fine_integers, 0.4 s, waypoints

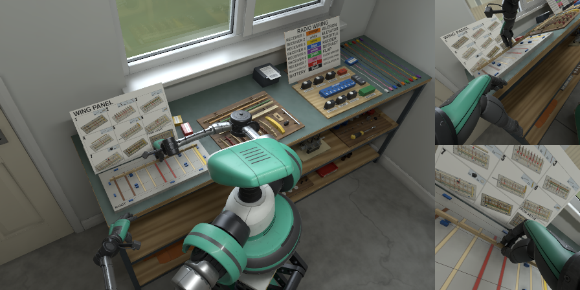R 555 -122 913, 5 0 -100, 87 -49 5, 0, tips 15 39 124, 25 53 126, 6 54 125, -10 43 56, -22 42 51. L 423 205 873, -4 -36 -93, -62 74 -26, 96, tips 15 12 123, 21 -106 124, 4 -106 125, -13 -107 122, -28 -104 102. Base. Camera -156 567 2106, 34 -57 -75, -84 -55 4
55485,-12154,91326,26877,15708,647,0,1482,3913,12435,2481,5262,12583,610,5390,12520,-999,4280,5608,-2189,4189,5112,42292,20531,87287,9520,-27884,4934,9600,1505,1201,12308,2109,-10568,12423,401,-10622,12529,-1253,-10690,12155,-2814,-10438,10222,0,0,0

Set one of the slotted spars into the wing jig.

55485,-12154,90126,26876,15718,650,0,1578,5315,11934,2194,4575,12298,533,4718,12210,-1009,4304,5587,-2137,4152,5110,42225,20537,87211,9520,-27884,4934,9600,1505,1201,12308,2109,-10566,12423,401,-10620,12530,-1253,-10691,12154,-2813,-10437,10222,37,80,0
